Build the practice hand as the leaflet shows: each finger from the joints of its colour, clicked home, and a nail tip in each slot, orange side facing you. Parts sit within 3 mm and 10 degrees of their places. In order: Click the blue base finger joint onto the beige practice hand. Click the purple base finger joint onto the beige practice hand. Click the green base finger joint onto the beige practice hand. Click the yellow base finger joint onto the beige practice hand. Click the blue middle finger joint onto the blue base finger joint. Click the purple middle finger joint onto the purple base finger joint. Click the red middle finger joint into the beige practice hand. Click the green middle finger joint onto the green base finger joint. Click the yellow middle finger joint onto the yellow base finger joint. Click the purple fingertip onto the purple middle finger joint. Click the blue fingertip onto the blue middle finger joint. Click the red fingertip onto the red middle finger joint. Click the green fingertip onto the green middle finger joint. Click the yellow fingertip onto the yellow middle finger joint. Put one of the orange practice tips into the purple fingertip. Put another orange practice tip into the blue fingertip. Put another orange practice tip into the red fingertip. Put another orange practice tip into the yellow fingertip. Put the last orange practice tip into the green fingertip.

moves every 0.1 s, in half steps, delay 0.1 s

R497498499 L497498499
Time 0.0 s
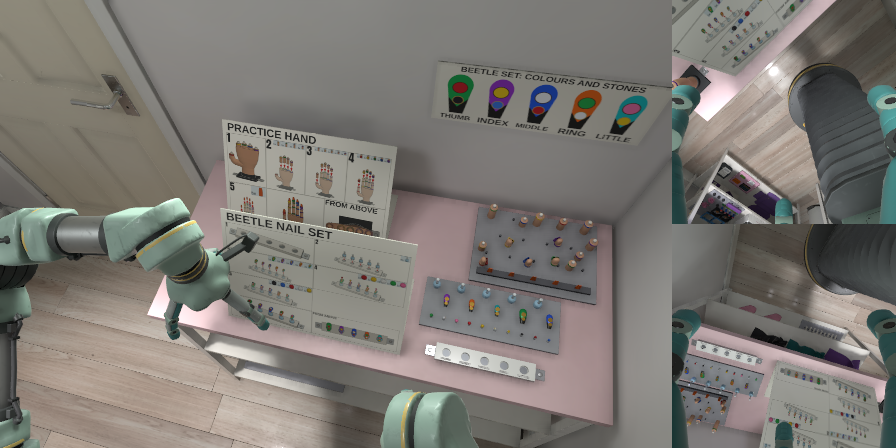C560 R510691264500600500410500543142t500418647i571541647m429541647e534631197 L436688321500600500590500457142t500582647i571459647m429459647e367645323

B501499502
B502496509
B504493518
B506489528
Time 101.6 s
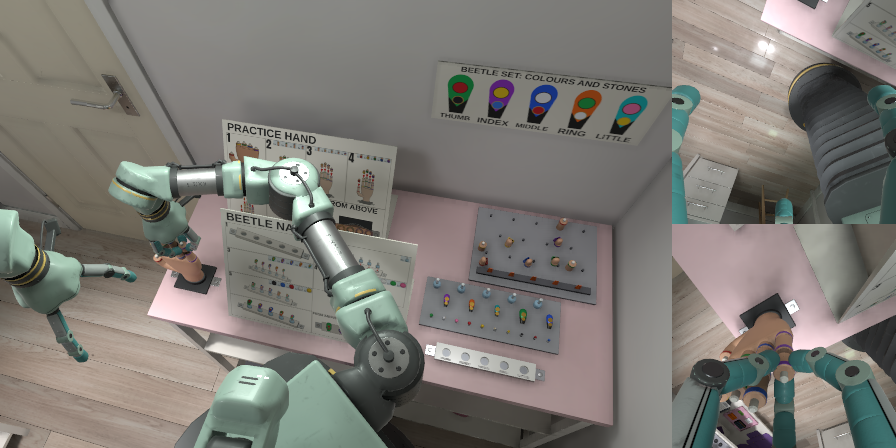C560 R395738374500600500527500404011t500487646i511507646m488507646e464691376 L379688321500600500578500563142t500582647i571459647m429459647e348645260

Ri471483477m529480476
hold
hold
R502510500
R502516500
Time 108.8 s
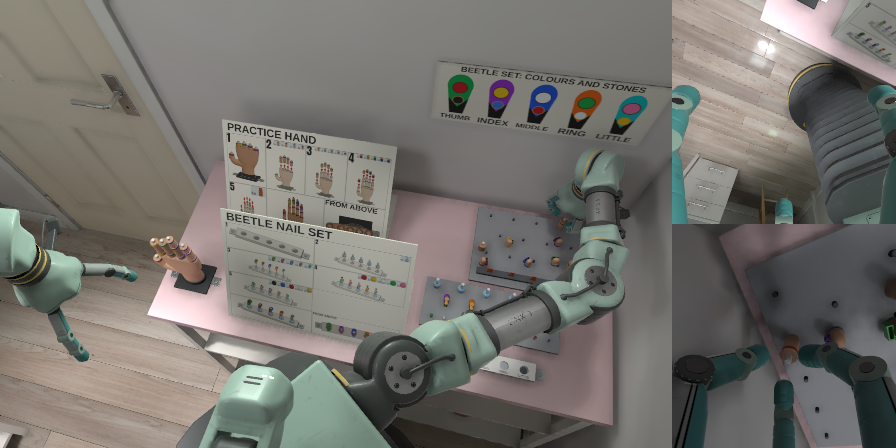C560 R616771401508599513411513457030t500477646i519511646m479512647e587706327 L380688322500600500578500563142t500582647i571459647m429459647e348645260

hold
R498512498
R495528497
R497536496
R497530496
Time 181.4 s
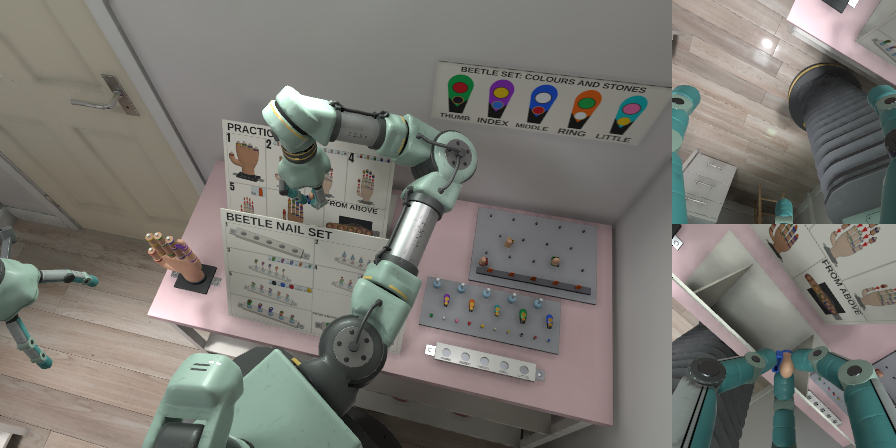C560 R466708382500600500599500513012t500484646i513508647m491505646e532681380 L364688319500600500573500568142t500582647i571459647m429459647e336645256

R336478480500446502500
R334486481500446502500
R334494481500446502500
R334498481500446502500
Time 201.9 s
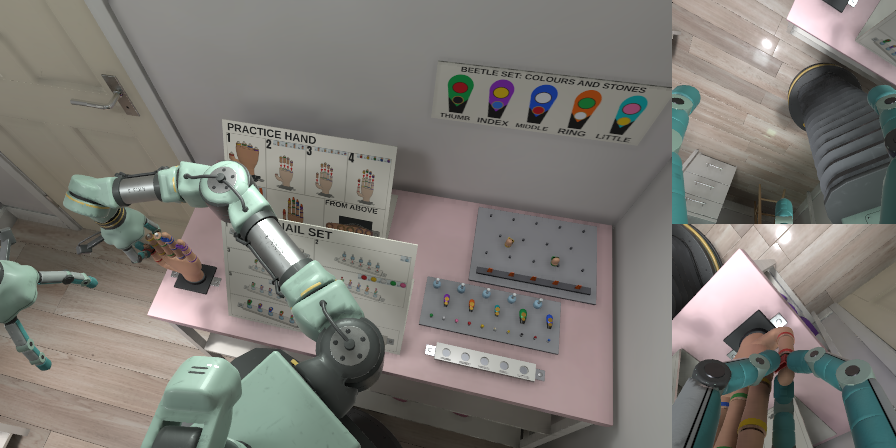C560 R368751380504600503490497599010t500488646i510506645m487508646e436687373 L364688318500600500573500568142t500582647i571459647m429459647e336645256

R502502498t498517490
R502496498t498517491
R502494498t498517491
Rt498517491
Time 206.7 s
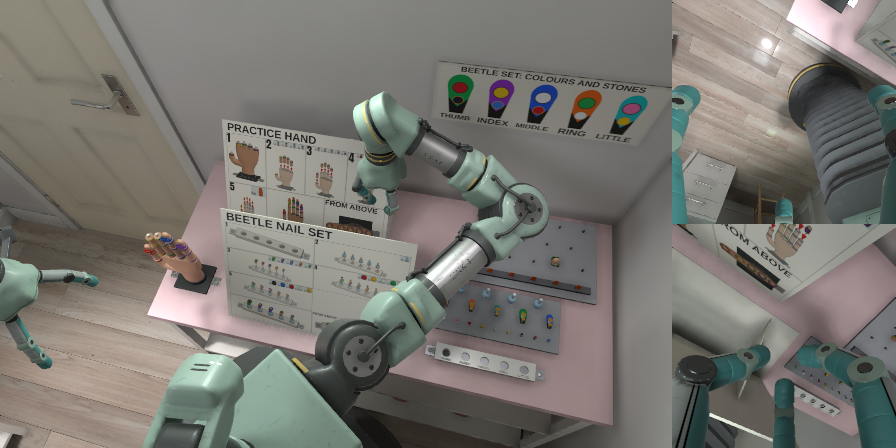C560 R509722388502600497598497481028t500478647i519511647m481511647e560691358 L364688319500600500573500568142t500582647i571459647m429459647e336645256

R656548494502554498500e575494377
R654550490504552498500e562484380
R651556487504554498500e550492385
R649556485504554500500
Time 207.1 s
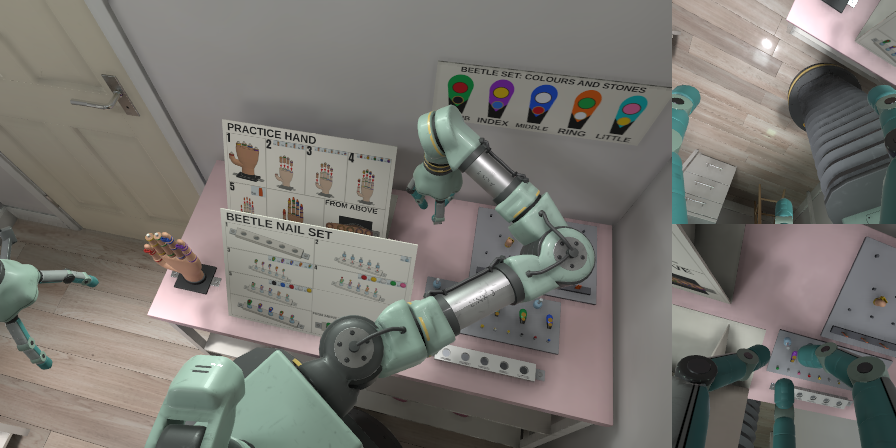C560 R535731387502600497587497451028t500478647i519511647m481511647e573692336 L364688319500600500573500568142t500582647i571459647m429459647e336645256

R649562481502554500500
R649564479502554500500
R647566477504554500500e514538430
R647566477504554500500e507544447
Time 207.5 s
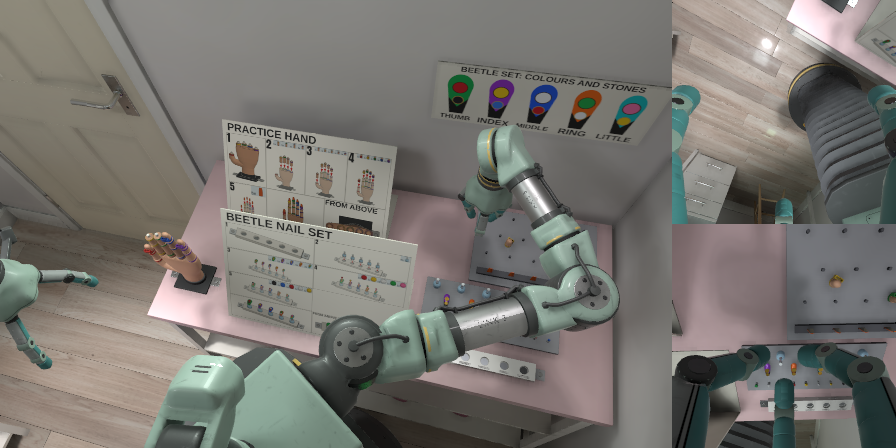C560 R561742384501600497567498426028t500478647i519511647m481511647e579693320 L364688319500600500573500568142t500582647i571459647m429459647e336645256

R646568475504554500500e502548460
R644568475502552500500e500540472
R644570475502550500500e497540486
R639572478502544500500e494538501
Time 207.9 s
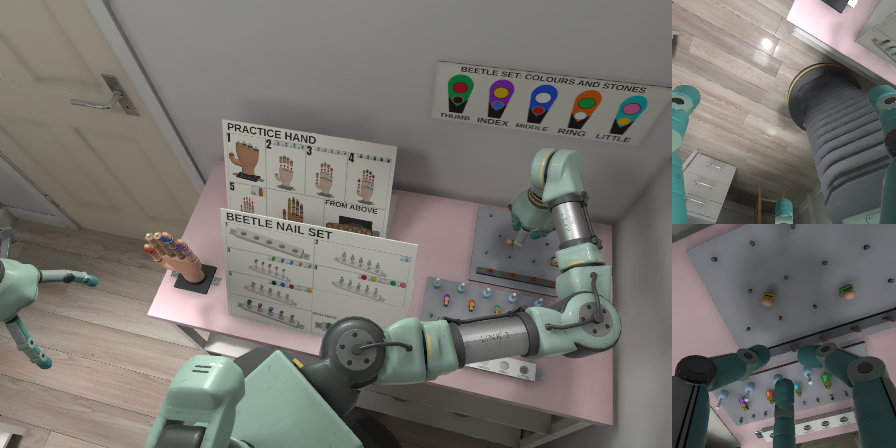C560 R586754380500600499541499409028t500478647i519511647m481511647e580701311 L364688319500600500573500568142t500582647i571459647m429459647e336645256

R623574479502532498500e491542513
R599572483502520498500
R561566491
R530556495
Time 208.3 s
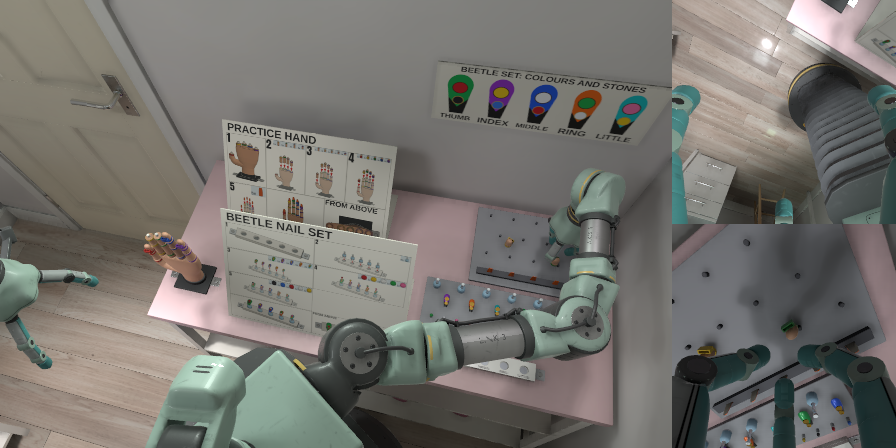C560 R606767377499600500523500403028t500478647i519511647m481511647e578707312 L364688319500600500573500568142t500582647i571459647m429459647e336645256

R508534499
hold
hold
hold
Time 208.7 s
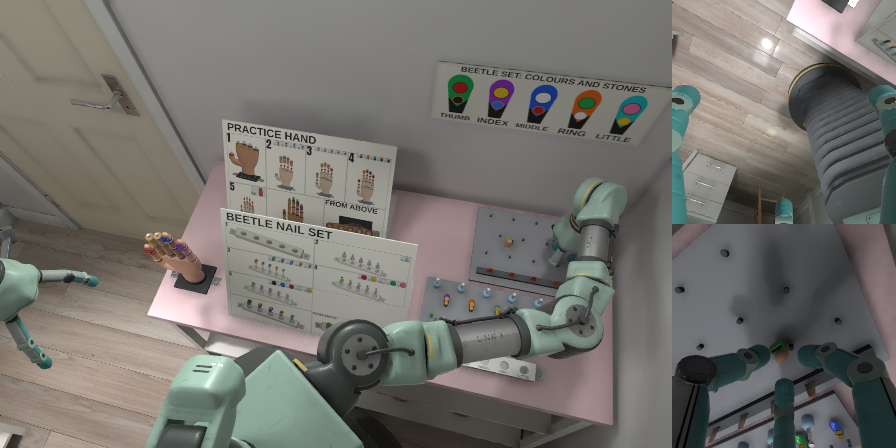C560 R608773377500600500522500403028t500478647i519511647m481511647e577711314 L364688319500600500573500568142t500582647i571459647m429459647e336645256

hold
R500498498
hold
hold
R498498496
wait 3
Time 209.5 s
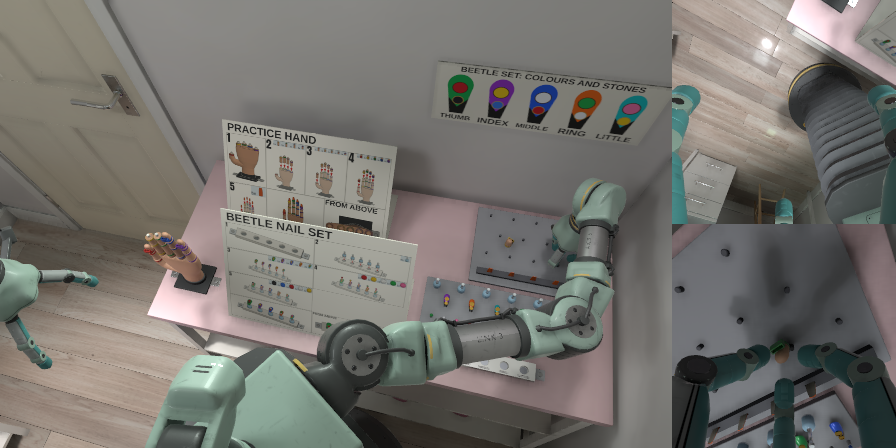C560 R608774377500600500523500403028t500478647i519511647m481511647e577711313 L364688319500600500573500568142t500582647i571459647m429459647e336645256

R498514500500498500500
R498532500500496500500
R498538500
R498532500
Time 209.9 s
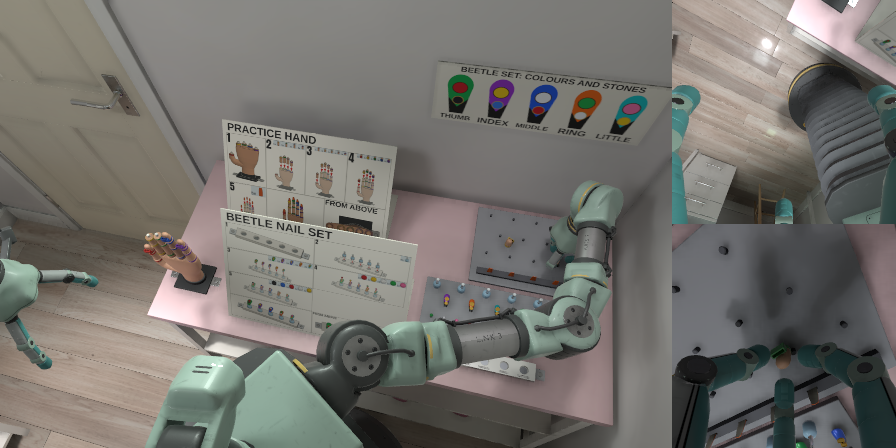C560 R608777377500600500524500403028t500478647i519511647m481511647e577712314 L364688319500600500573500568142t500582647i571459647m429459647e336645256

R500516498
R500506498
hold
hold
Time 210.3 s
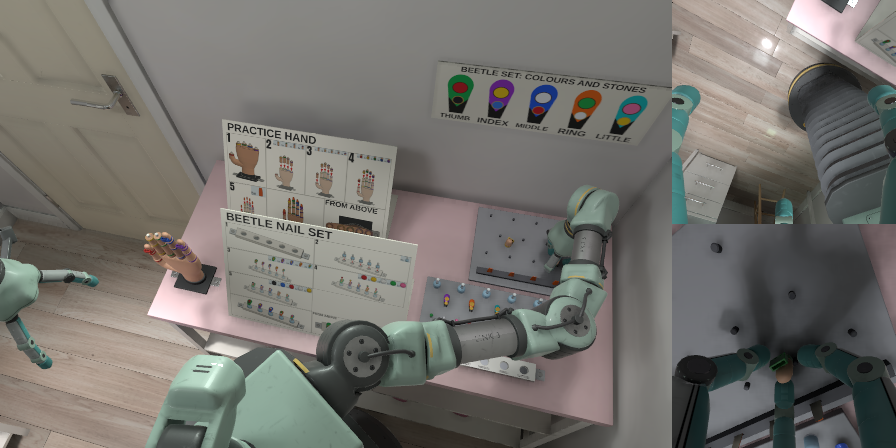C560 R608781377500600500524500403028t500478647i519511647m481511647e576715315 L364688319500600500573500568142t500582647i571459647m429459647e336645256

hold
Rt500505500i496497500m505497500
hold
Rt500505500i496497500m505497500
Rt500505500i495498500m505497499
Rt500505500i495498500m505497499
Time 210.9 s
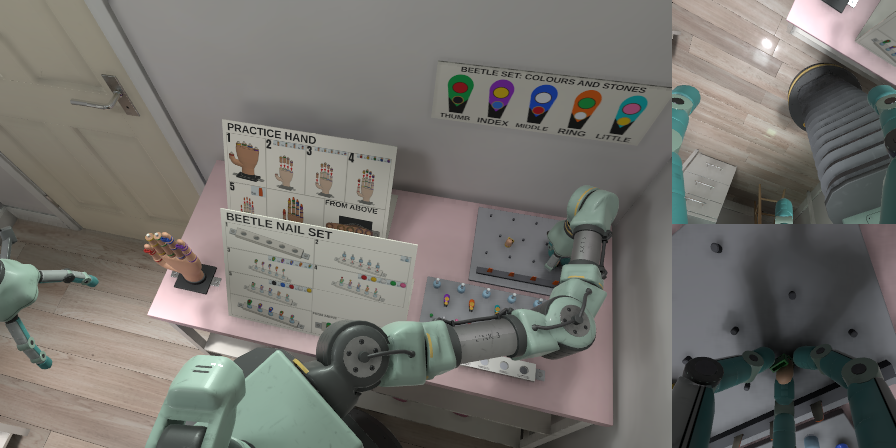C560 R608781377500600500524500403019t500483647i515508647m485509647e576715315 L364688319500600500573500568142t500582647i571459647m429459647e336645256

Rt500499500i495498500m501499499
Rt500499499i495497500
Rt500505498i496498498m505496497
Rt500510496i494496495m510494495
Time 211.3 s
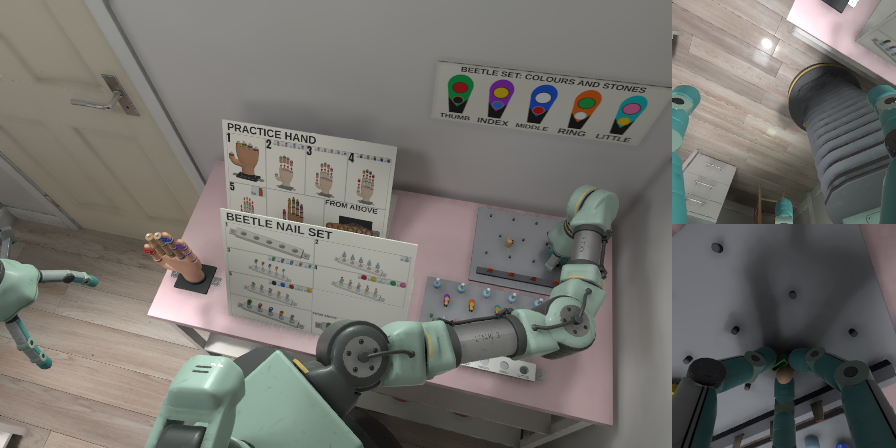C560 R608780377500600500524500403015t500483647i511507647m486508647e576715315 L364688319500600500573500568142t500582647i571459647m429459647e336645256

hold
R500486496t500507497i494496496m510494495
R500468496
R494446497
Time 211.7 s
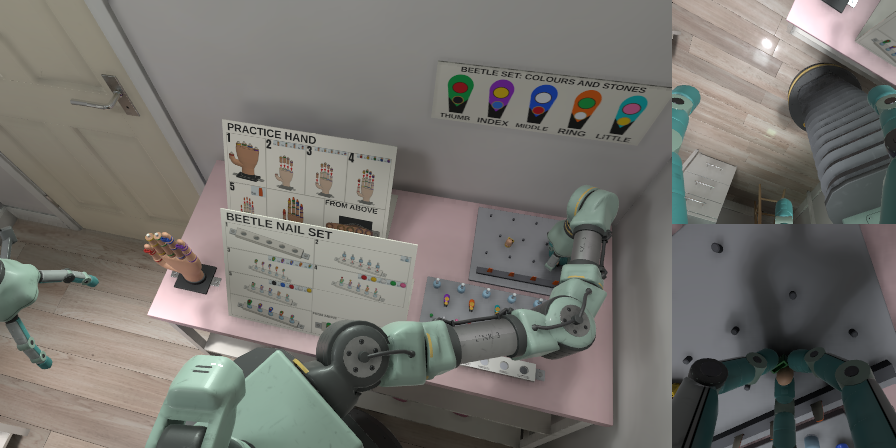C560 R608780377500600500524500403013t500486646i511506646m487508647e576715315 L364688319500600500573500568142t500582647i571459647m429459647e336645256

R484428499500498500500t500507497i493497496m510493495
R462420503500492500500
R436420506500482500500
R407424510500470500500e509466485
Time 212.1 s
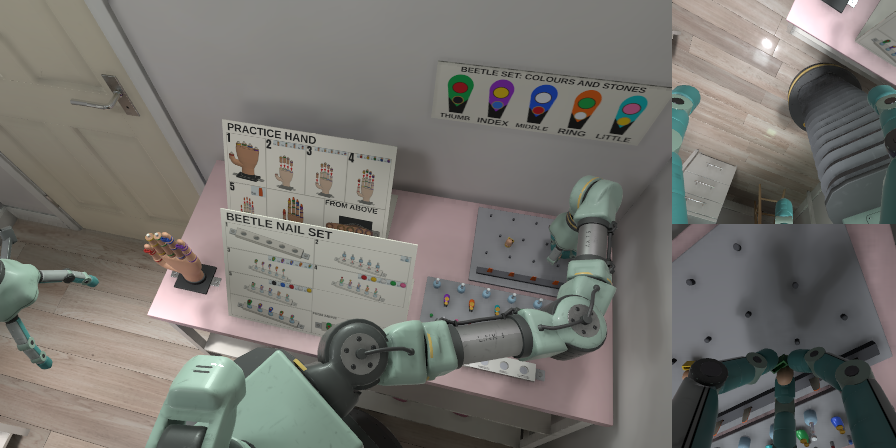C560 R605770378500600500525500403012t500485646i511506646m487508647e578708312 L364688319500600500573500568142t500582647i571459647m429459647e336645256

R381426513500456500500t500508497i491496496m510492494e507468489
R363430516500446502500t500509496i490496495m511491493e504470504
R353434517500438502500m512491493e502468518
R349436517500436502500t500509496e499466532
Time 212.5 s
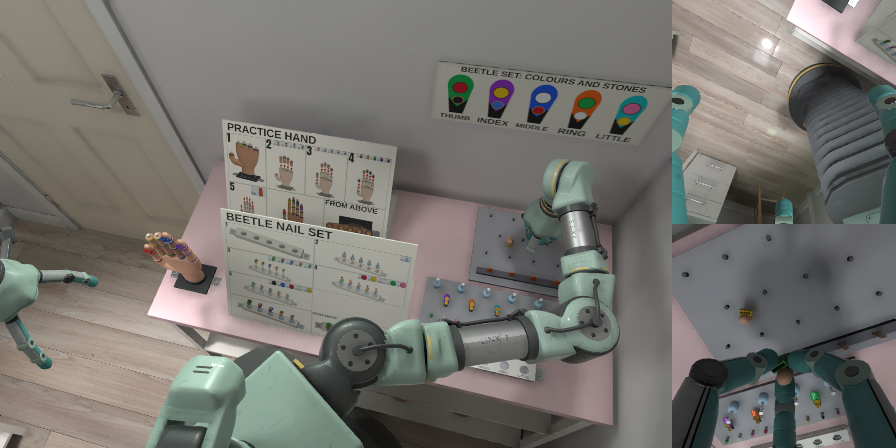C560 R587758380501600500546500411012t500486647i511506646m487508647e580702310 L364688319500600500573500568142t500582647i571459647m429459647e336645256

R347438518500436502500e496466545
R349440515498436500500e491468561
R347438516498436500500
R349436513500436502500
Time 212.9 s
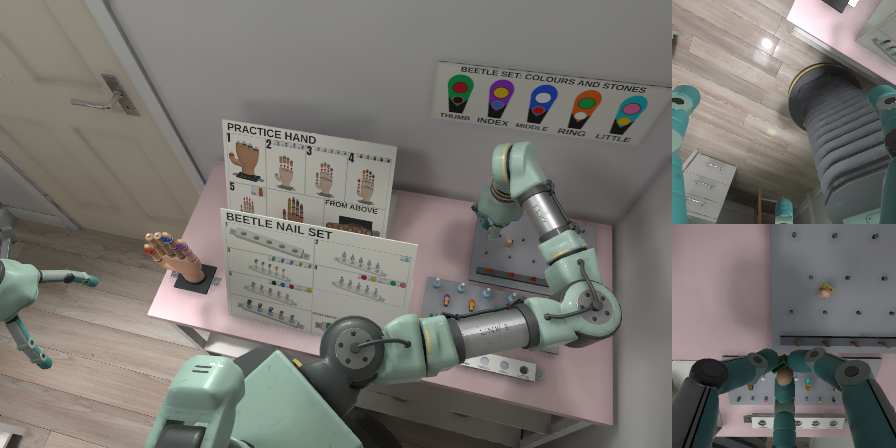C560 R562748384501600500576500435012t500486646i511506646m487508647e579696316 L364688319500600500573500568142t500582647i571459647m429459647e336645256

R348436511500438502500
R350436505500438502500e466472597
R348434501500436500500e459478608
R349432497500436500500e446480611
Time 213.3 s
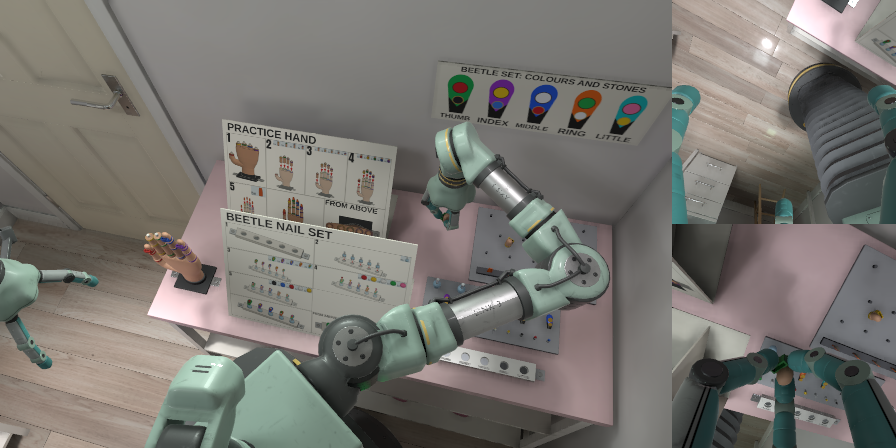C560 R536737387501600500594499467012t500486646i511506646m487508647e576691330 L364688319500600500573500568142t500582647i571459647m429459647e336645256

R349432495500436502500e434480616
R351430491498438502500e422482621
R352432487498438502500
R352430485498438500500
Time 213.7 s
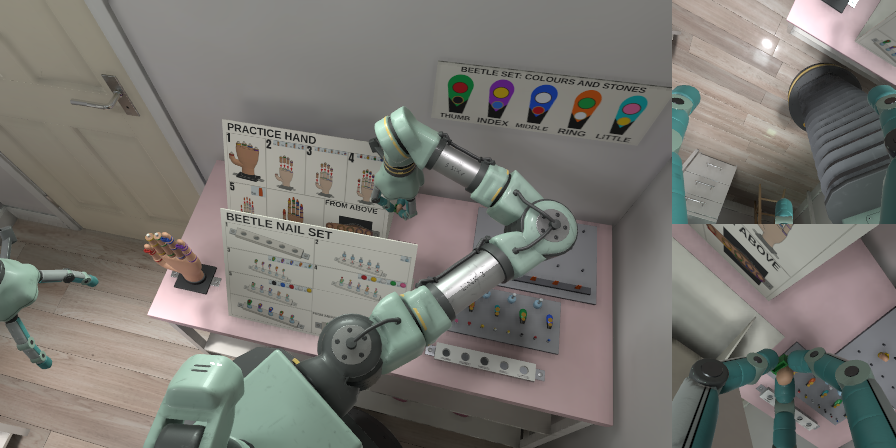C560 R510726387500600501600500504012t500486646i511506646m487508647e566687349 L364688319500600500573500568142t500582647i571459647m429459647e336645256

R352430485500436500500
R348434483500436500500e360480617
R346438484500436502500e358460599
R344444484500438500500e357444583
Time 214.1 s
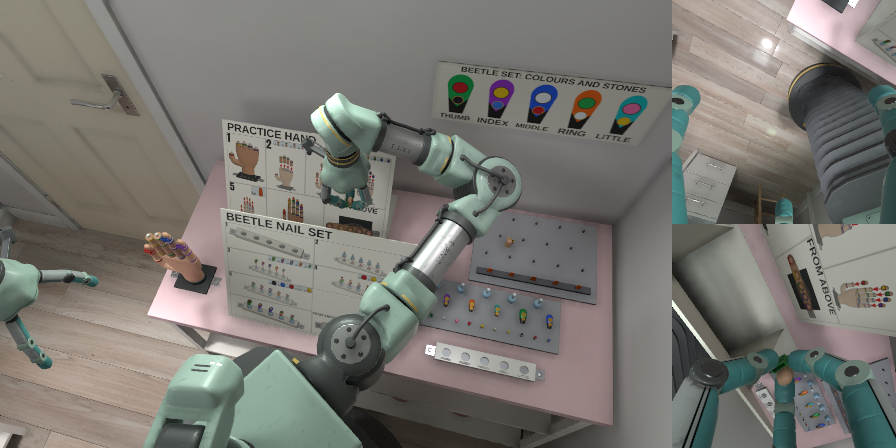C560 R481714384500600500589500545012t500486646i511506646m487508647e540683375 L364688319500600500573500568142t500582647i571459647m429459647e336645256

R344452484500438500500e353440567
R342462484500438500500
R340472484500436502500i490497496m512490493
R338480484500436502500
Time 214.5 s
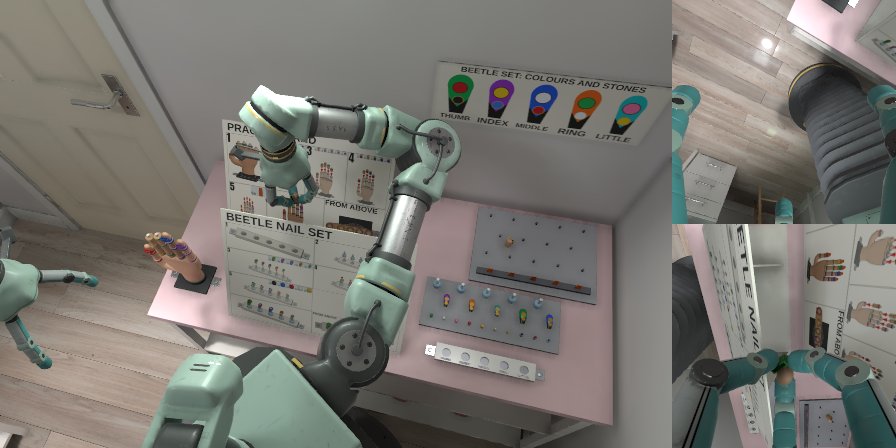C560 R458707383501600500570499571012t500486646i511506646m487508647e521675384 L364688319500600500573500568142t500582647i571459647m429459647e336645256

R338488482500436502500
R338496482500438500500
R338500482500438500500
R338504482500438502500e342486488
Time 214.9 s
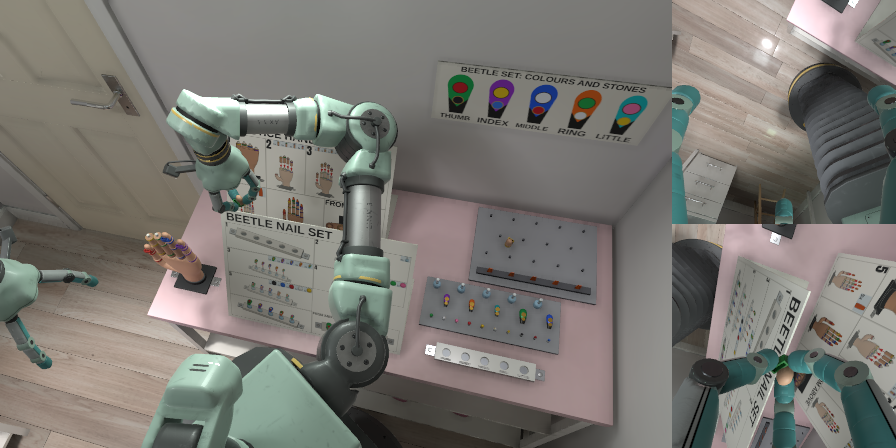C560 R430704381501600500539500592012t500486647i510507646m487508647e495669388 L364688319500600500573500568142t500582647i571459647m429459647e336645256

R338506482500436502500e345492478
R342514484500440502500
R350522485502444502500
R373534489502456502500
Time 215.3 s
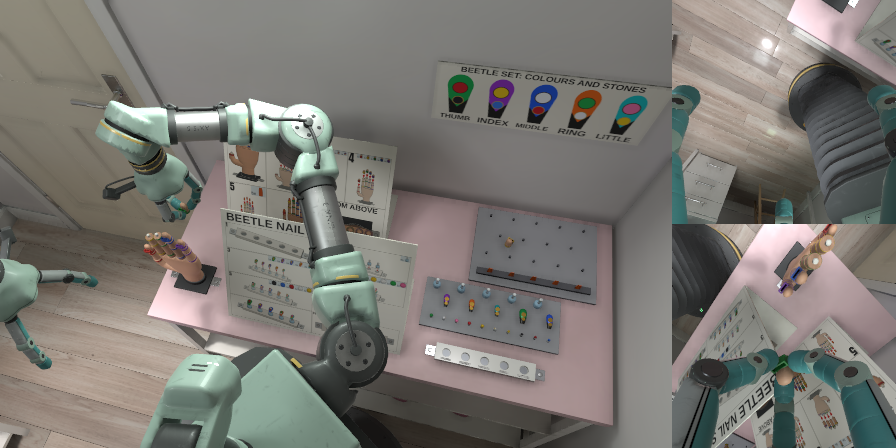C560 R402706378501600499503501600012t500486647i510507646m487508647e468667385 L364688319500600500573500568142t500582647i571459647m429459647e336645256

R405550490502472502500
R441560495500486502500
R474562498
R492548501
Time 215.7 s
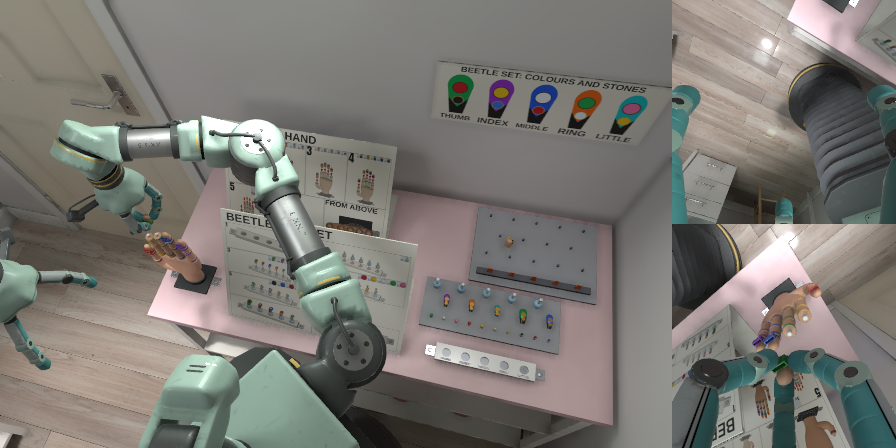C560 R383714377502600500483500598012t500486647i510507646m487508647e451669380 L363688318500600500573500568142t500582647i571459647m429459647e336645256

hold
R502510498
hold
hold
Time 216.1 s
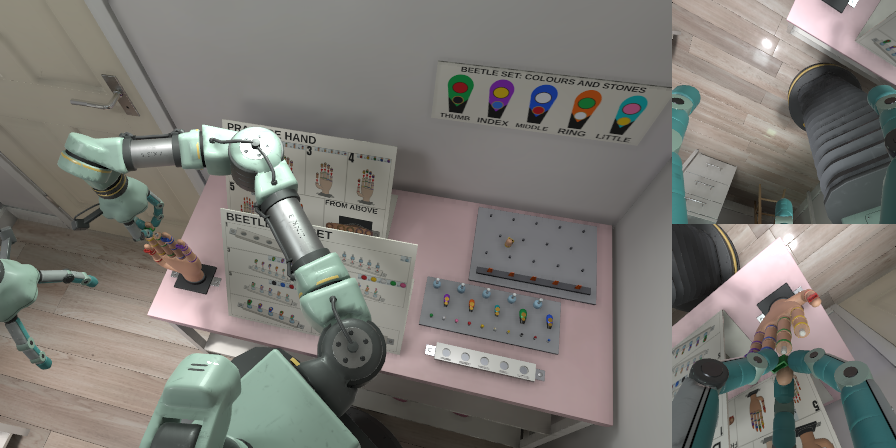C560 R382720377501600500482500598012t500486647i510507646m487508647e451673380 L364688319500600500573500568142t500582647i571459647m429459647e336645256

hold
R502508498502506498500
R502520496506510495500
R502524496
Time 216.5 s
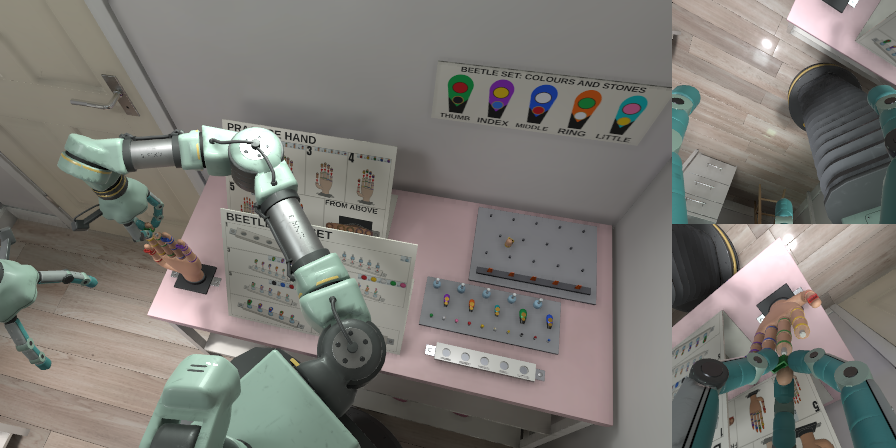C560 R382720377501600500483500598012t500486647i510507646m487508647e451674380 L363688318500600500573500568142t500582647i571459647m429459647e336645256

R502520496502504496500
R502514498t499509496i492496496
R502510498
R502506498
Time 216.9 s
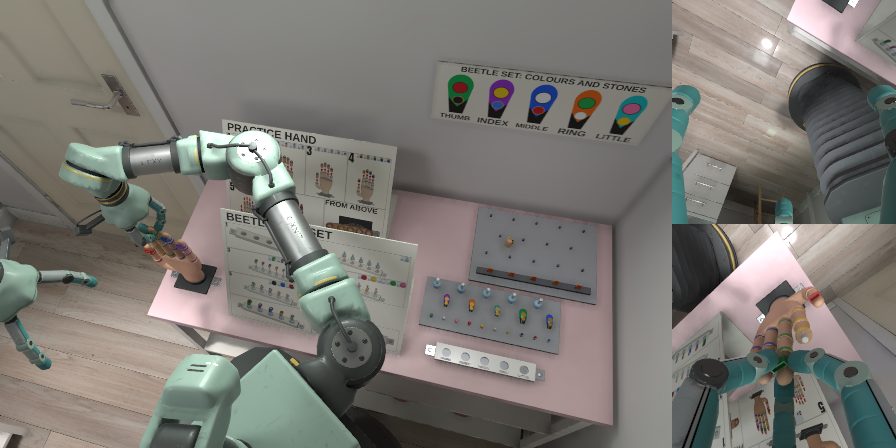C560 R382724376504600502486499599012t500486647i510507646m487508647e449675380 L363688319500600500573500568142t500582647i571459647m429459647e336645256

hold
hold
hold
R502496500
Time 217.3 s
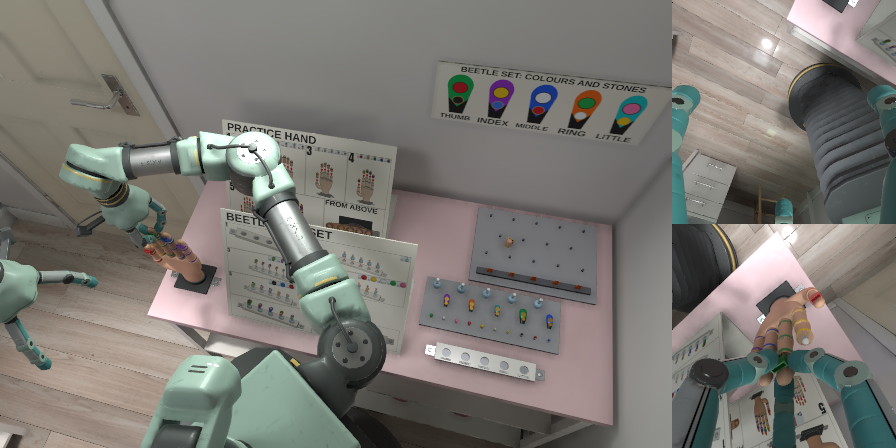C560 R382725376503600502486499599012t500486647i510506646m487508647e449676380 L364688318500600500573500568142t500582647i571459647m429459647e336645256

R502486500
R502474498
R502466498e495488494
R504472496
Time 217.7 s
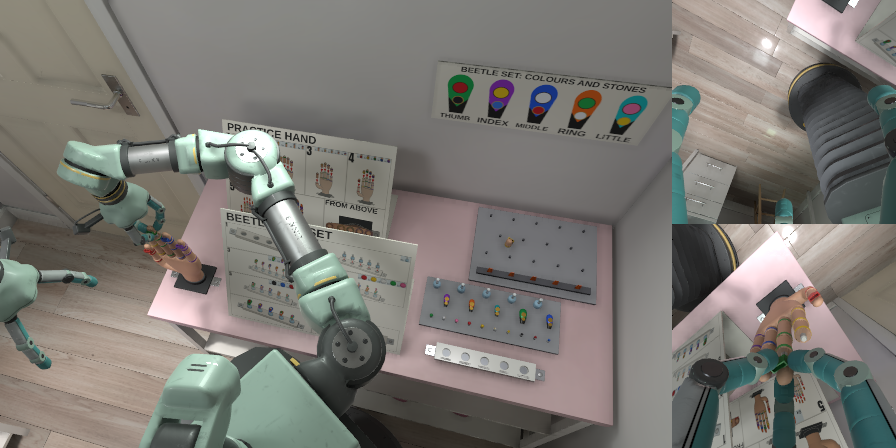C560 R381723377504600502486499599012t500486647i510506646m487508647e449674380 L363688319500600500573500568142t500582647i571459647m429459647e336645256

hold
hold
hold
hold
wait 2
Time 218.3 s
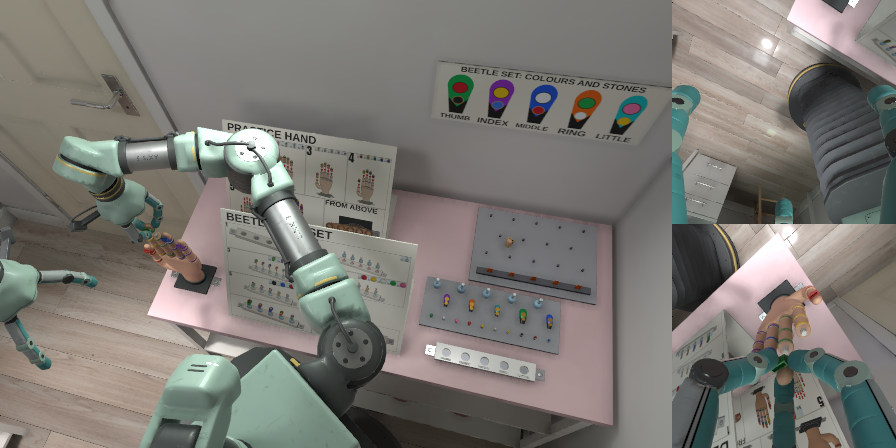C560 R382720376504600502486499599012t500486647i510506646m487508647e449673379 L363688319500600500573500568142t500582647i571459647m429459647e336645256

R504496500
hold
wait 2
R502510498500502500500
R502520498500504500500
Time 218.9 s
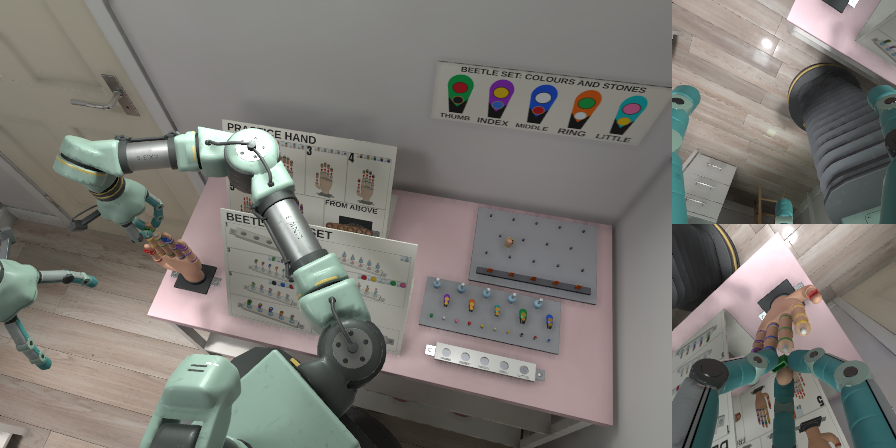C560 R382720377504600502486499599012t500486647i510506646m487508647e449673379 L363688319500600500573500568142t500582647i571459647m429459647e336645256

R502524498
R502520498
R502514498
R502512498
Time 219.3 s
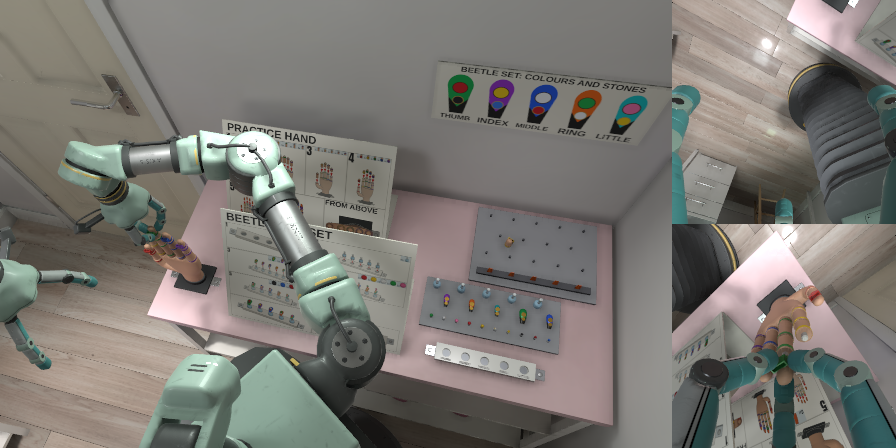C560 R382724377504600501488499599012t500486647i510506646m487508647e449676380 L363688319500600500573500568142t500582647i571459647m429459647e336645256

hold
hold
hold
Rt499511495i489496494m517488489
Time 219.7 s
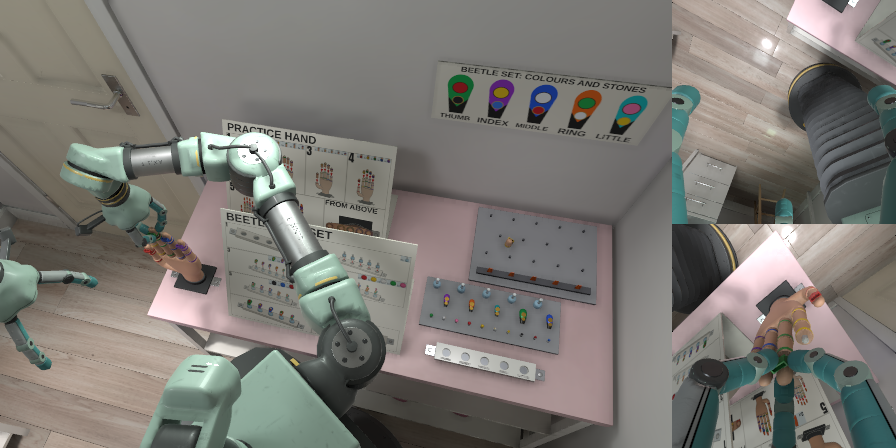C560 R382725377503600502488499599012t500486647i510506646m487508647e449677380 L364688318500600500573500568142t500582647i571459647m429459647e336645256

Rt499516492i482492489m522485485
R504508500t499517491i481492488m523484483
R504514500t499517491i481492488m524484483
R506520499t499517491m523485484
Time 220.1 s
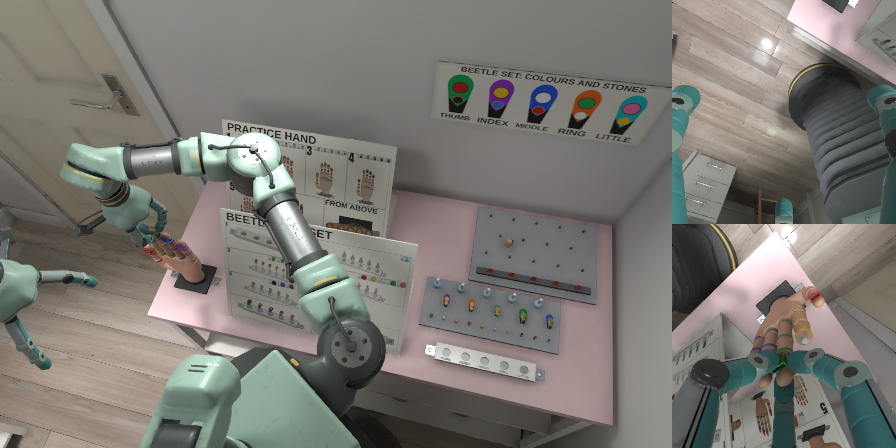C560 R382725377503600502488499599011t500486646i510506645m487508646e449677380 L363688318500600500573500568142t500582647i571459647m429459647e336645256

R504522500t499517491
R504522500t499517491
R502518500t499516491i482493489
R502502500t499516491
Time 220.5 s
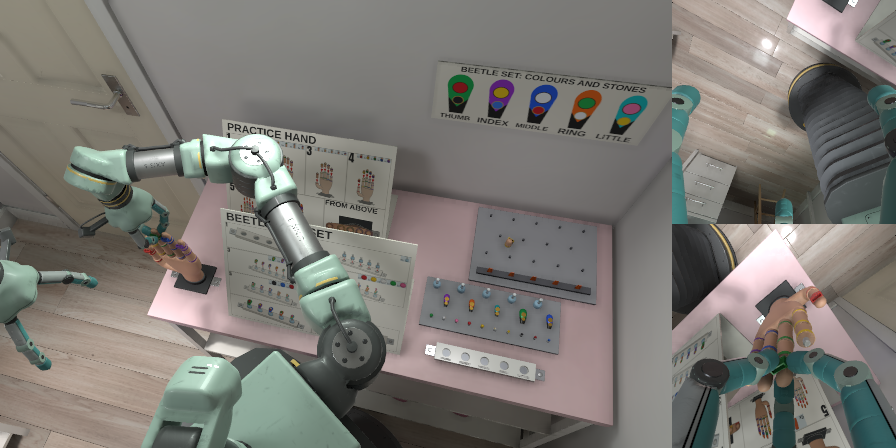C560 R382727377503600502488499599010t500487646i509506645m487508646e450678380 L364688318500600500573500568142t500582647i571459647m429459647e336645256

R502496498t499516491
R502494498t498516491
Rt498516491
Rt498516491
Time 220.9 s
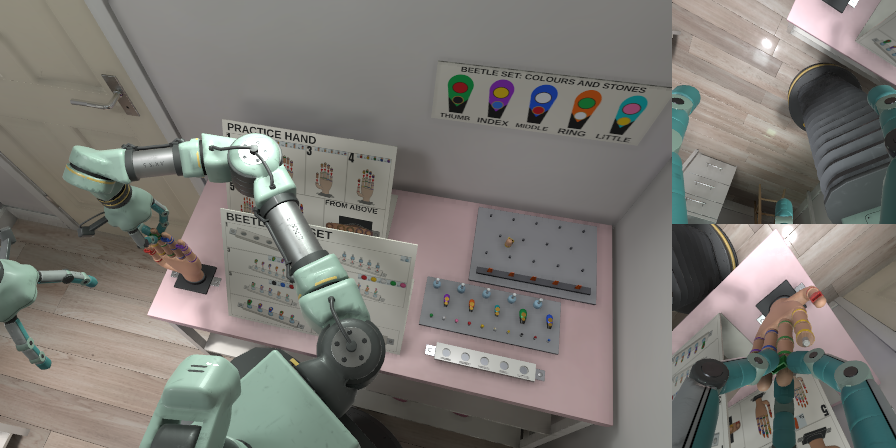C560 R382727377504600501488499599011t500487646i509506645m487508646e450678380 L363688319500600500573500568142t500582647i571459647m429459647e336645256

Rt498516492i482493490
Rt498516492
Rt499512494i486494493m518488489
Rt500504498i495498498m506496497
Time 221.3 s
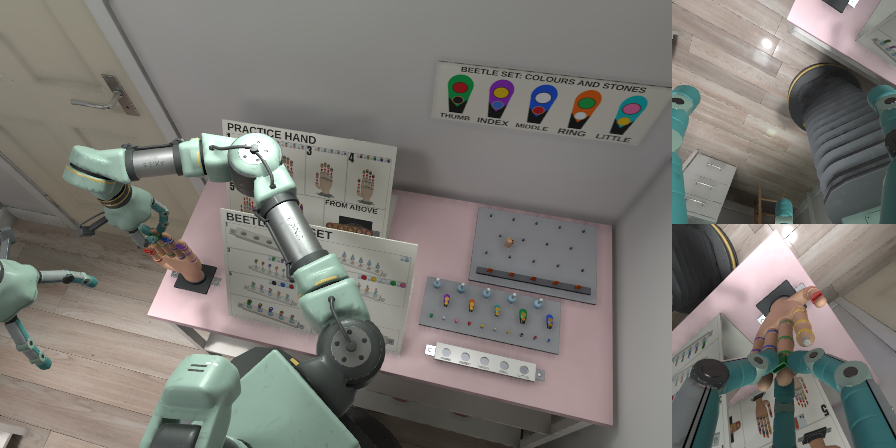C560 R382727377504600501488499599012t500486646i510506646m486508647e450677380 L363688319500600500573500568142t500582647i571459647m429459647e336645256

Rt500499500i500500499m499500500
Rt500498500i501501500m498501500
Rt500497499i502501499m498501499
Rt500496499i503502499m497502499
Rt500494500i507504500m496502500
Rt500496501
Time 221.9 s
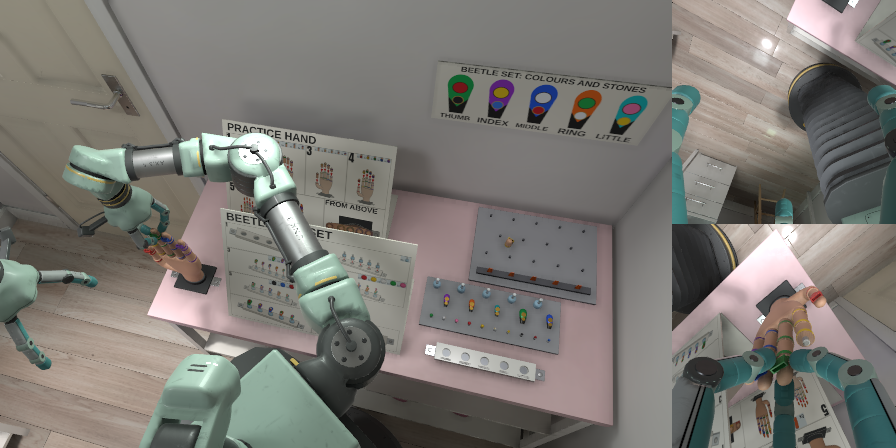C560 R382726377504600501488499599018t500482646i512508645m484510646e450677380 L363688319500600500573500568142t500582647i571459647m429459647e336645256

hold
Ri502501501
R502494498
R502478498
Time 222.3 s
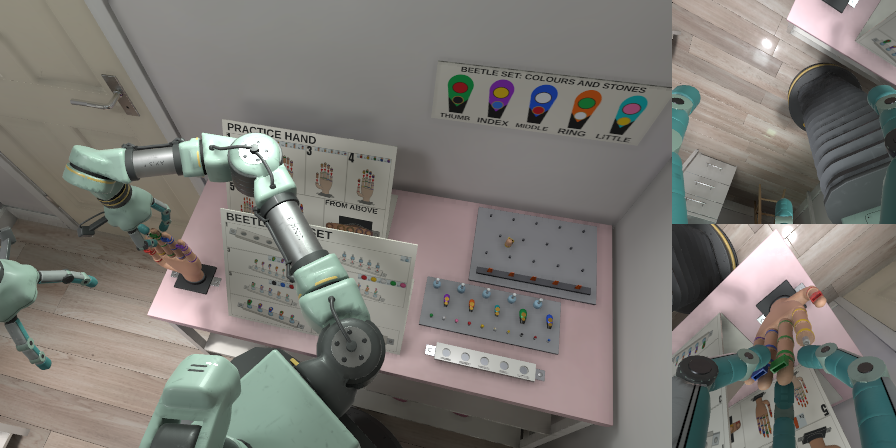C560 R382726377504600501488499599028t500478647i519511646m481511647e450677380 L363688319500600500573500568142t500582647i571459647m429459647e336645256

R506458499
R518438500500504500500
R538426503500510500500
R571422506500528500500
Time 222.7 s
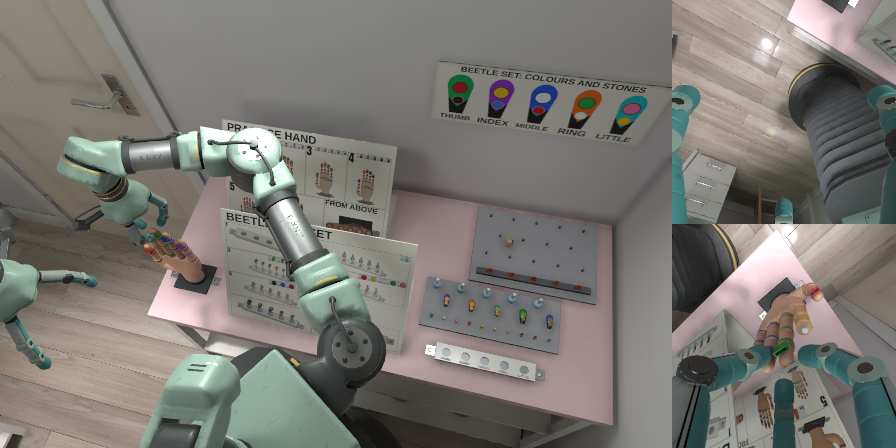C560 R383720377504600501489499599028t500478647i519511647m481511647e450674380 L363688319500600500573500568142t500582647i571459647m429459647e336645256

R603426509500546500500e583472527
R630438513500564500500e607490535
R646452515500574500500
R656466516500580500500
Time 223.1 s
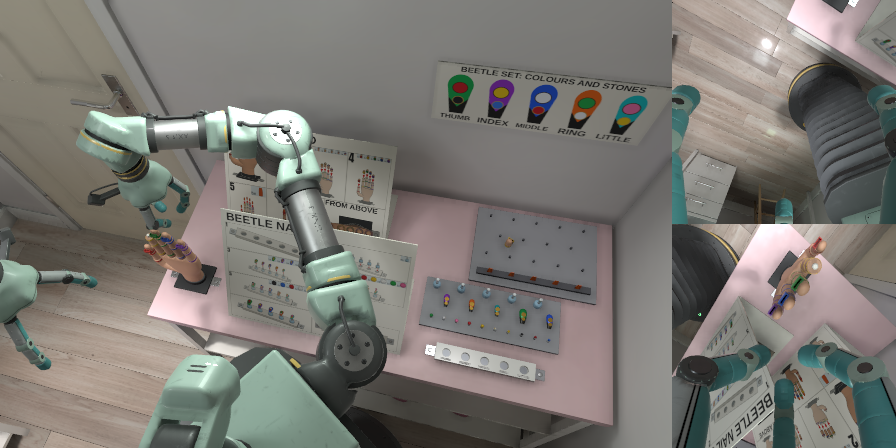C560 R400708379503600501516499599028t500478647i519511647m481511647e463668384 L363688318500600500573500568142t500582647i571459647m429459647e336645256

R660476516500582498500
R662486516500582498500e648506511
R662492516498582498500
R662500516500582498500e656508488
